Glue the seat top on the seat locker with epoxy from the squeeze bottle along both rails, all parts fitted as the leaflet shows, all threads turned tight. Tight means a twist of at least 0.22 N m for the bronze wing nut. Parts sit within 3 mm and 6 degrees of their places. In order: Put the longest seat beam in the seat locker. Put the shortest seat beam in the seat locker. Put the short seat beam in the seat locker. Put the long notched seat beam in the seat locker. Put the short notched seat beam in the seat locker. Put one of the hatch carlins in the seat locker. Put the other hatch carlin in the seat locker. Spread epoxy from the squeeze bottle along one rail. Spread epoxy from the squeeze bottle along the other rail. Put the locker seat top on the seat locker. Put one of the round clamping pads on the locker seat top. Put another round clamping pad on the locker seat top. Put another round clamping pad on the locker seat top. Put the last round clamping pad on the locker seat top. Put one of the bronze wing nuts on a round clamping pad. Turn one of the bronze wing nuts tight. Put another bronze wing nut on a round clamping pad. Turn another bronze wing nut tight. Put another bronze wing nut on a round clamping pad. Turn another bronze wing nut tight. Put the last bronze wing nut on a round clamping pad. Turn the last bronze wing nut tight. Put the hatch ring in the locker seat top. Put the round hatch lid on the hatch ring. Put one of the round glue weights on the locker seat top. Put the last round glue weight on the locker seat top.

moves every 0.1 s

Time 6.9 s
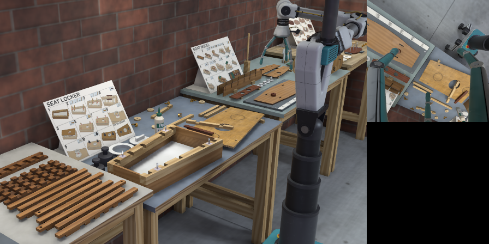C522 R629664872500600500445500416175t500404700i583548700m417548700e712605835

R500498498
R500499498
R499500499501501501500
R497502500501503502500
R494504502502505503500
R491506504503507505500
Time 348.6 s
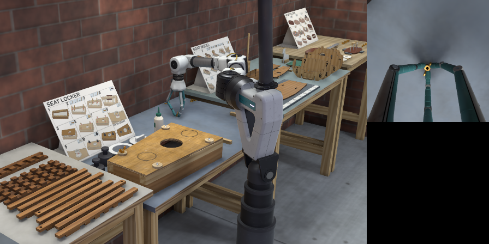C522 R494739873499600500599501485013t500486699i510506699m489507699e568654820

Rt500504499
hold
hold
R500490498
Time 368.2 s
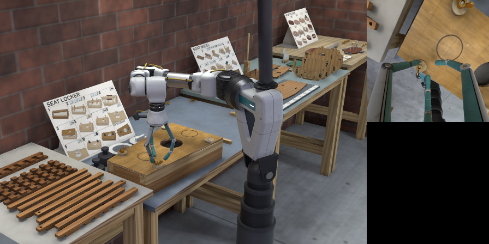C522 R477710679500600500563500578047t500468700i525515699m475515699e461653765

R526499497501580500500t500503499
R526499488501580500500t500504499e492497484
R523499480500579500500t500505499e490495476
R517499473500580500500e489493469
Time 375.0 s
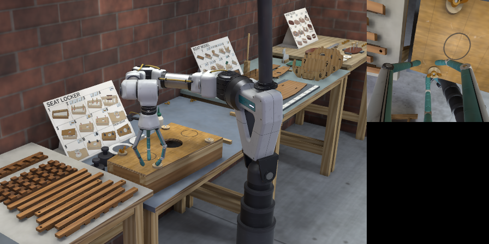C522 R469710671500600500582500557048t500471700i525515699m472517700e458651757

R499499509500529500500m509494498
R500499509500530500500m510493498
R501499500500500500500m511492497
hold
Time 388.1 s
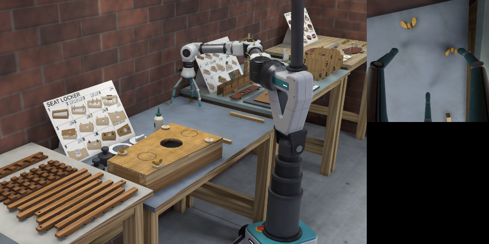C522 R508731910500600500597500524175t500403699i584548699m417548699e595648884

hold
R501495499
hold
hold
hold
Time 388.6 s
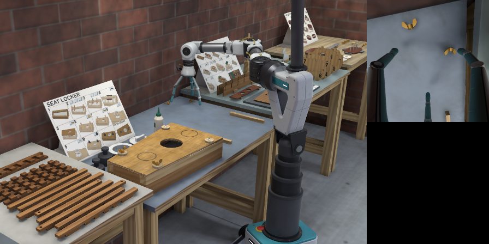C522 R508730910500600500597500524175t500403699i584548699m417548699e595648884

R501490499
R502483500500498500500t500503500i497498500m502498500
R504477505501488499500t500509500i493496500m507496500
R508477512502476498500t500512500i490494500m510494500e497497500
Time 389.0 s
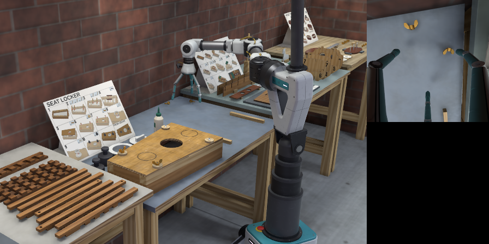C522 R509725910500600500596500530166t500411700i578545700m423545700e595647884

R512486519503463497500t500512500i490494500m510494500e497497500
R514495524504454496500t500512500i490494500m510494500e495500501
R516504526504449494500t500511500i490494500m510494500e496499500
R516508527503448493500t500511500i490494500m510495500e494501500
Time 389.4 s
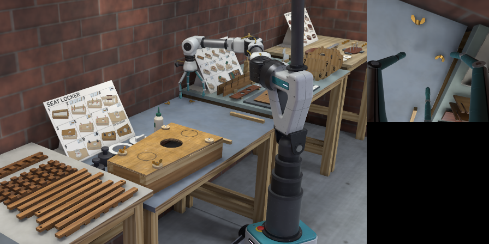C522 R513724918504600505572494570134t500427700i564537700m436536700e596646884

R515512526503449493500t500511500i490494500m510494500e494500500
R513514523502454493500t500511500i490494500m510494500e493502500
R510518516502466495500t500511500i490494500m510494500e492504501
R506519509501480496500t500512500i490494500m510494500e492505500
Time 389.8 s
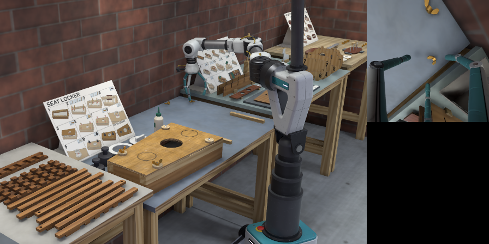C522 R517729925507599510533489594104t500442700i551529700m449529700e595645884

R503515503t500512500i490494500m510494500e493506500
R501508501t500512500i490494500m510494500
R501502500500499500500t500512500i490494500m510494500
Rt500512500i489494500m511494500
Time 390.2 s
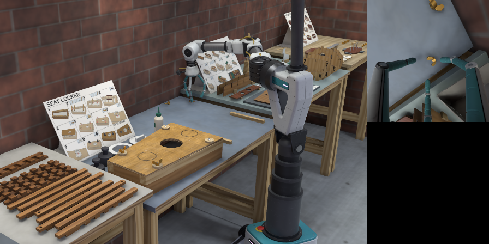C522 R517732926508599510528488595072t500459700i538521700m462521700e594646884

Rt500512500i489494500m511494500
Rt500512500i489494500m511494500
Rt500502500i498499500m502499500
Rt500511498i487493497m513493497
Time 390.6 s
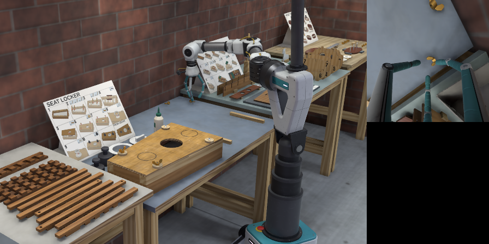C522 R517732926508599510528488595050t500469700i528516700m472516700e595646884

R501500498t500502500i499499500m502499500
R501505498501501501500t500504499i496498499m504497499
R501509497501502501500t500498501i502501501m498501501
R501510498
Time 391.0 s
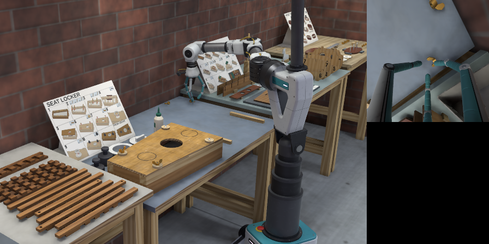C522 R517734926508599511529488595040t500474699i523513699m477513699e595647884

R499508499i500500501
R497505502
R495503505
R494503507
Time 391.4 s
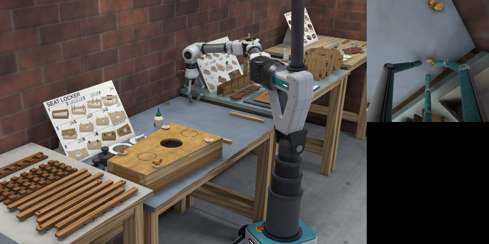C522 R516736927507599511530488595039t500473700i520512699m477513699e594647884

R494505507i502501501
R495507506i504501501
R495507506i502500501
R495502506
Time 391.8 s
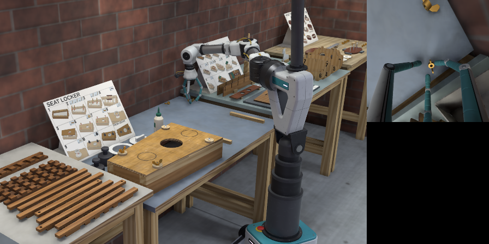C522 R514738929507599511530488595041t500473700i524514700m477513699e591648884

R495498506i499500500
hold
hold
hold
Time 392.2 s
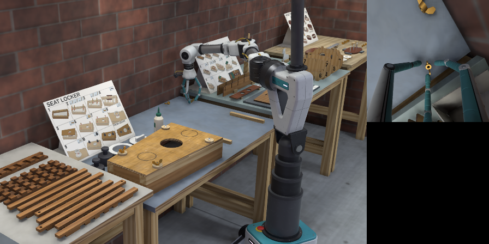C522 R513737931507599511530488595041t500473700i523514700m477513699e588648884

hold
R501499500498509503500
R501501501496518505500t500502500i498498500m502499500e496510500
R501502502494525507500t500504499i495497499m504498499
R501503502494526506500t500505499i494496499m505497499
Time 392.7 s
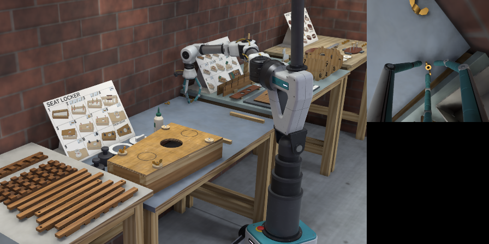C522 R513738931505600507543492590036t500476699i521512699m479512699e589650884

R501502501495519505500t500503500i497499500m503499500
Rt500502500i497499500m502499500
R501500499499505501500t500503499i496498499m504498499
Rt500503500i499499500m502499501
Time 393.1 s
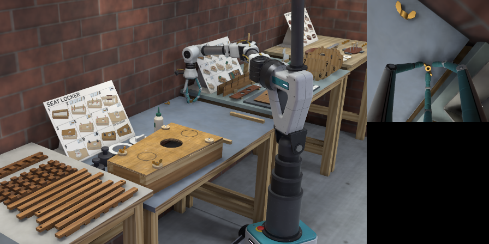C522 R513739931501600502557498582027t500480699i516510699m483510698e589651884

Rt500503501i497498501m502499501
Rt500502501m502499501
Rt500504500i496498500m504498500
Rt500505500i495497500m504498500
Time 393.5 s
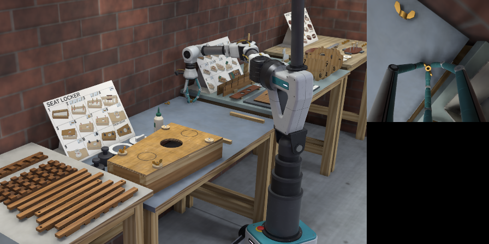C522 R513739931502600502558497581019t500484699i513508700m486508699e589651884

Rt500505500m504498500
R501498499t500501500i500499500m504497500
Rt500499500i500500499m505497500
Rm505497500
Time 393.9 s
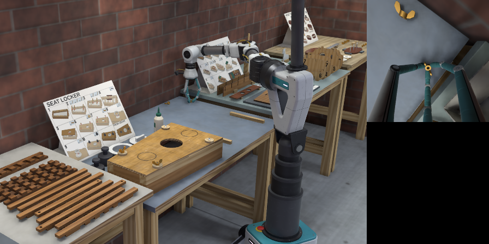C522 R513739931502600502558497582015t500486700i513507700m488506700e589651884

Rt500505499i493497498m505498498
Rt500506498i492496498m505498497
hold
Rm504497498
